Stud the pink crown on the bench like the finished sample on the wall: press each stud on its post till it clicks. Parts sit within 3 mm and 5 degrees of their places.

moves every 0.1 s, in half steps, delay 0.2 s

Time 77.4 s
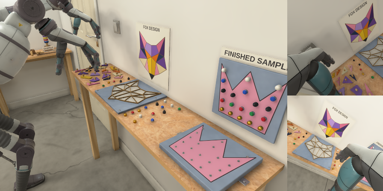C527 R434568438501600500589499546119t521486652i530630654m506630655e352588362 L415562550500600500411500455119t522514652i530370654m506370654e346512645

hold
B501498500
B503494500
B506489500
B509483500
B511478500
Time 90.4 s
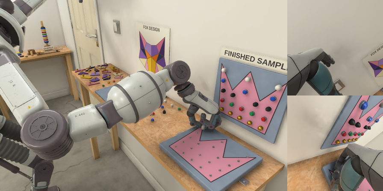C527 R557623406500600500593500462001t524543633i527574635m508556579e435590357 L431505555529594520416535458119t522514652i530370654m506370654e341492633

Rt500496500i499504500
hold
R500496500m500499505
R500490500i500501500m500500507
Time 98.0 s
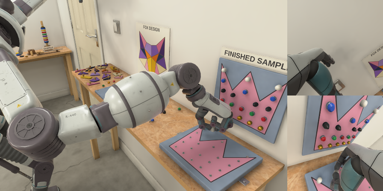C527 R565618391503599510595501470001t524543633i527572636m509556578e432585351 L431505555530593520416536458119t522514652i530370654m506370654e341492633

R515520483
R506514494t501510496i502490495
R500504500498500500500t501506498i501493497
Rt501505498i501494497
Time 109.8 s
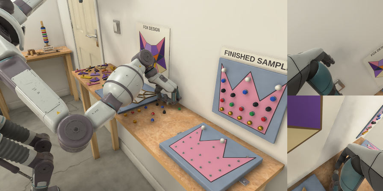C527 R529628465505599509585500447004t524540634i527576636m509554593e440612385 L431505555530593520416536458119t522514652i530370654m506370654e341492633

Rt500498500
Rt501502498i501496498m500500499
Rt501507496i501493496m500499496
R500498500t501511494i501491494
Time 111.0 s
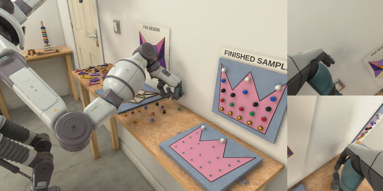C527 R534617454505599509587500450000t524543633i527572636m509554582e441605377 L431505555530593520416536458119t522514652i530370654m506370654e341492633

R542500404500490500500t501506498e477464433
R544500406500492500500t501507497i501493496m500502499e477462439
R546500406500492500500t501508497i501492496m500501499e480464447
R546500408502490498500t502509496i502491495
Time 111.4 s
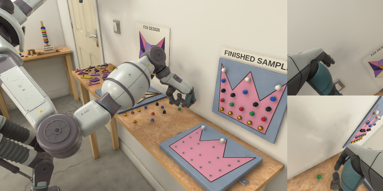C527 R543617433504600509590500456000t524543633i527572636m509555579e436597364 L431505555530593520416536458119t522514652i530370654m506370654e341492633

R546502408502490498500t502510496i502490495
R548500408500492498500t502511495i502489494
R550500408500492500500
R552500410500490500500
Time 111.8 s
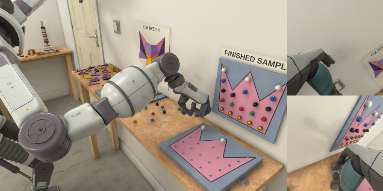C527 R553617413504599510593500463001t524543633i527572636m509556579e433591355 L431505555530593520416536458119t522514652i530370654m506370654e341492633

R552500412500490498500
R552500412500492498500e506476490
R554500412500492498500e512478497
R556498413500492498500e518482507
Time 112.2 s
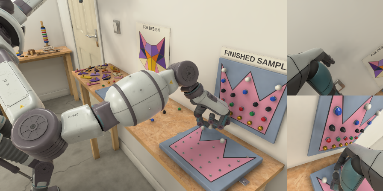C527 R565617393502599510595501470001t524543633i527572636m509556579e433586352 L431505555530593520416536458119t522514652i530370654m506370654e341492633

R555502420500492498500
R553504426498492498500
R545508440498492498500
R536512452500494498500
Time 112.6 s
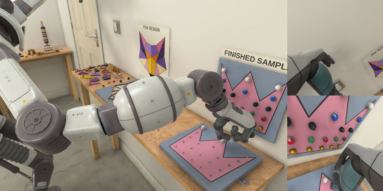C527 R577617375502599510597500476001t524543633i527572636m509556579e438582355 L431505555530593520416536458119t522514652i530370654m506370654e341492633

R525516471
R515518485498498500500
R506514496
Rt502508497i502492496
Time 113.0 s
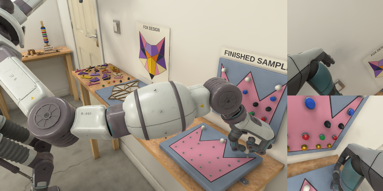C527 R583620367502599511598500479001t524543633i527572636m509556579e442582359 L431505555530593520416536458119t522514652i530370654m506370654e341492633

Rt501505498i501495497
hold
hold
R504502500
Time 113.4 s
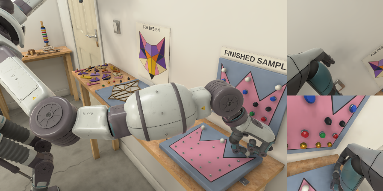C527 R583621367502599510598500479001t524543633i527572636m509556579e442582360 L431505555530593520416536458119t522514652i530370654m506370654e341492633

R504504498
R502506498
R500506498
R500510500
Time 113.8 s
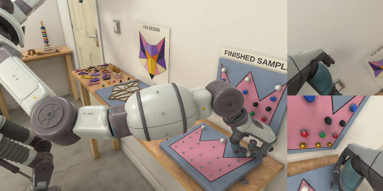C527 R583621367502599510598500479001t524543633i527572636m509556579e443582360 L431505555530593520416536458119t522514652i530370654m506370654e341492633

R500510500
R500508500
hold
Rt501506498i501494497
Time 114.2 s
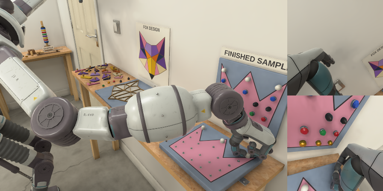C527 R583623367502599510598500479001t524543633i527572636m509556579e443582360 L431505555530593520416536458119t522514652i530370654m506370654e341492633

Rt501505498i501495497
Rt501504499i501496498
R502500500t500501499i500499499
Rt500499500i500501500
R500498500
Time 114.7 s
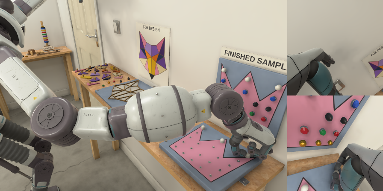C527 R583623367502599510598500479001t524543633i527572635m509556579e443582360 L431505555530593520416536458119t522514652i530370654m506370654e341492633

Rt500499500i500501500
Rt500499500i500501500 L500500500
Rt500497500i499503500
Rt500496500i499504500
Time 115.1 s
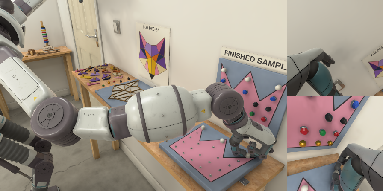C527 R583623367502599510598500479003t524541633i527573635m509556579e443582360 L431505555530593520416536458119t522514652i530370654m506370654e341492633

R500498500t500497500i499504500m500499506
R500492500t500499500m500500507
R500484500t500504500i500498500m500499513
R500480500t500507500i501495500
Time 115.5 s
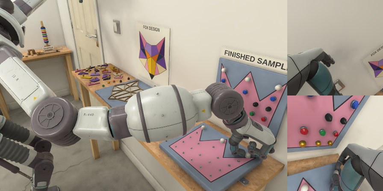C527 R583622367502599510598500479008t524538633i526577635m509555582e443582360 L431505555530593520416536458119t522514652i530370654m506370654e341492633

R498480498498500500500t500506500i501495500
R498486498494500500500i501495500
R498494498492500502500t500502500i500495500
R500500500492500502500t500502500i500495500
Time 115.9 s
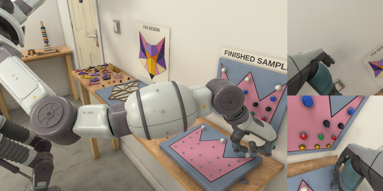C527 R583618366502600509598500479000t524544633i527573636m509554593e443581359 L431505555530593520416536458119t522514652i530370654m506370654e341492633

R502502502490500502500t500503500i500495500
R500504502492500502500t500504500i501496500
R500504502494500500500t500504500
R500508500496500500500t500504500
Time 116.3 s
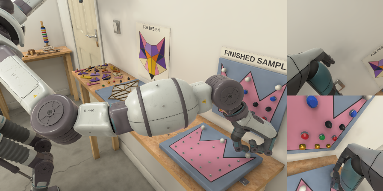C527 R583618366500600502598500479000t524547633i527567636m509554593e444580360 L431505555530593520416536458119t522514652i530370654m506370654e341492633

R500514500t500501499i500497499m500500499
R500520500t500501498i500497498m500500497
R500524500t500501498m500499496
R498530500t501505498i501495498m500500496
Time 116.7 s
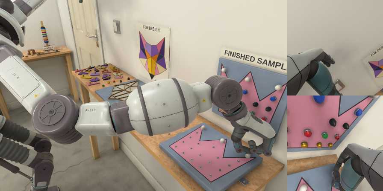C527 R583620366500600500598500479000t524549633i528565636m509554592e444581361 L431505555530593520416536458119t522514652i530370654m506370654e341492633

R500534500t501508497i501493497m500500496
Rm500500496
R502534498t502508498m500500496
Rm500500496
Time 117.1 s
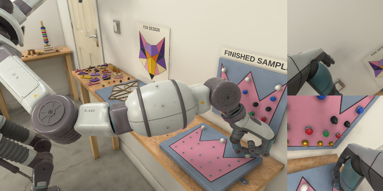C527 R583621366501600500598499479000t523549631i528564633m509554587e444582361 L430504556530593520416536458119t522514652i530370654m506370654e341492633

Rm500500496
R502530500m500500496
R502514500
R498496500m500501498
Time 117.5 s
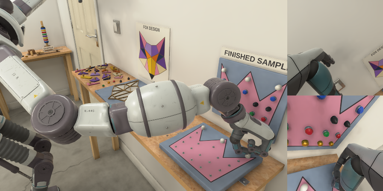C527 R583621366502600500598499479000t523549631i528564633m509554582e444582361 L430505556530593520416536458119t522514652i530370654m506370654e341492633

R484480511t501503499i500499500m500500502
R467468525t501495500i499507501m500500507
R444470544t500490501i498513501m500500511e462490454
R427484559t500490502i498512501m500500510
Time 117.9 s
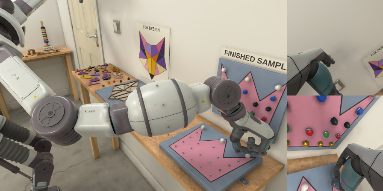C527 R581618368500600500598500479000t524549632i528565634m509554581e441581357 L432505555530593520416535458119t522514652i530370654m506370654e341492633

R419498564t500494501
R419502564
R421502565
R421502565
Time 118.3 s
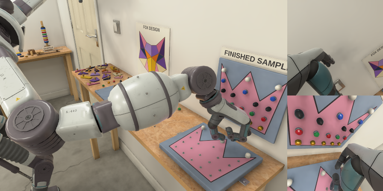C527 R565615381501600499598499479006t524539634i526578636m509554592e430579346 L431505555530593520416536458119t522514652i530370654m506370654e341492633

R419500566
R417500566
R419500566e475486477
R419500566e479488481
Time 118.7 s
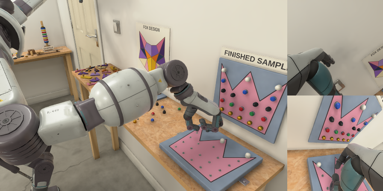C527 R547616395501600499598499479007t524539633i526578636m509554593e422576339 L431505555530593520416535458119t522514652i530370654m506370654e341492633

R421500565
R421502565
R421502565
R423504561
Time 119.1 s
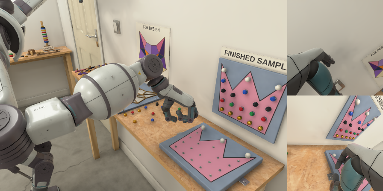C527 R530616409501600499598499479007t524539633i526578636m509554593e418576336 L431505555530593520416535458119t522514652i530370654m506370654e341492633

R432506555
R444510546
R458510536e500510504
R469510525
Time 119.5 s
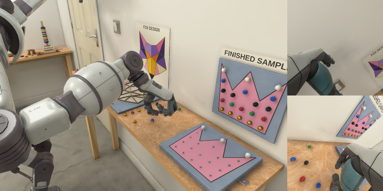C527 R514617422501600500598499479007t524539633i526578636m509554593e417579336 L431505555530593520416536458119t522514652i530370654m506370654e341492633

R485504515
hold
hold
hold
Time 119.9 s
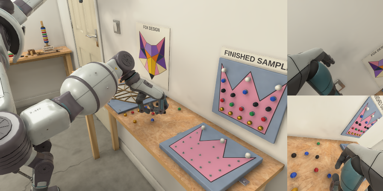C527 R508618427500600500598500479007t524539633i526578636m509554593e417580337 L431505555530593520416536458119t522514652i530370654m506370654e341492633

R500520506
R500538510
R500542508
R502534502
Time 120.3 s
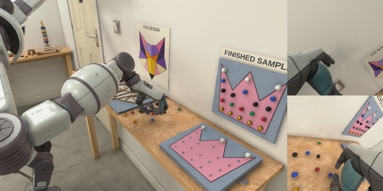C527 R508622428500600500598500480007t524539633i526578636m509554593e417583338 L431505555530593520416536458119t522514652i530370654m506370654e341492633

R500524500
R498516500t500503500i500498500
R498510500t500506500i501495500
R500506500i501495500
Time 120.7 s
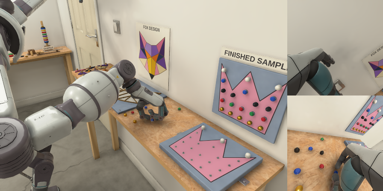C527 R509628428500600500598500480006t524540633i526578636m509554593e416585339 L431505555530593520416536458119t522514652i530370654m506370654e341492633

Rt500504500i501495500
Rt500500499i500498499
R500502500t501504497i501495497m500500497
Rt502508495i502491495m500499496
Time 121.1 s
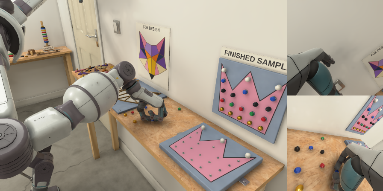C527 R509629428500600500598500479000t524543634i527573636m509554593e416586339 L431505555530593520416536458119t522514652i530370654m506370654e341492633

Rt502510495i502491495
Rt501509496i501491496m500500496
R500494500t500504499i500495498m500500496
R500482500m500500496
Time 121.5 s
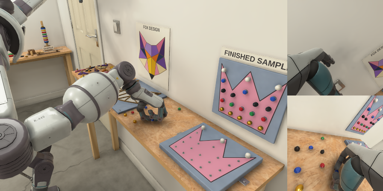C527 R509629428500600500598500479000t524544633i527573635m509554588e415586339 L431505555530593520416536458119t522514652i530370654m506370654e341492633

R506466498m500500496
R514456491m500500496
R531456479500502500500
R552466464m500501497e512472493
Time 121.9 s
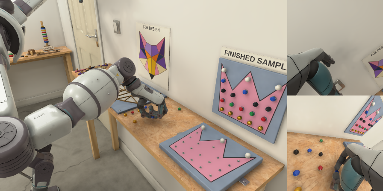C527 R510622427500600500598500479000t524543633i527573636m509554583e417583339 L431505555530593520416536458119t522514652i530370654m506370654e341492633

R568480453
R578492445
R582500442t501505498m500501498
R582500442t501506497i501494497m500501499
